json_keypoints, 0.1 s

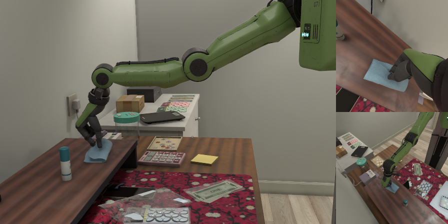R 678 -287 888, -31 7 -95, 89 -33 -32, 0, tips 14 40 125, 17 52 126, 6 45 63, -10 43 56. Camera 654 878 1258, -17 -96 -23, -98 18 -3
{"arm": {"points": [716.2, -295.4, 1002.0, 669.6, -284.1, 891.6, 687.3, -290.7, 885.2], "thumb": [14.5, 39.8, 125.1], "index": [16.9, 52.3, 125.9], "middle": [6.5, 44.8, 62.6], "ring": [-10.2, 42.8, 55.6]}}

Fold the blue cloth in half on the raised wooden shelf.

{"arm": {"points": [721.7, -297.2, 993.6, 680.8, -287.9, 880.8, 699.0, -294.3, 875.4], "thumb": [16.5, 54.1, 120.3], "index": [19.4, 38.8, 121.0], "middle": [6.5, 44.8, 62.5], "ring": [-10.2, 42.7, 55.8]}}
